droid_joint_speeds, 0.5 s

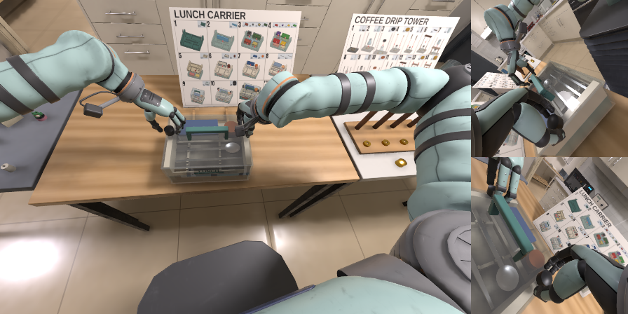R joints 81 70 -67 134 79 -95 111, 473 -161 125, -1 -1 -100, 100 7 -1, 32, tips 13 17 105, 18 62 105, 3 62 105. L joints 89 48 -69 88 137 -78 -32, 515 43 126, -1 1 -100, 27 96 1, 32, tips 13 -17 104, 18 -62 105, 3 -61 106. Torso joints 169. Base. Camera 183 -23 507, 47 -19 -86, -28 -96 6

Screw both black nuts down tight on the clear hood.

[-0.23, 0.18, 0.24, -0.52, 1.16, 1.11, -3.51, 0.59, 0.000, 0.000, 0.000, 0.000, 0.000, 0.000, 0.000, 0.000, 0.000, 0.36, 0.27, -0.54, 0.78, -1.79, 0.66, 2.99, 0.60, 0.000, 0.000, 0.000, 0.000, 0.000, 0.000, 0.000, 0.000, 0.000, -0.002, 0.000, 0.000, 0.000]
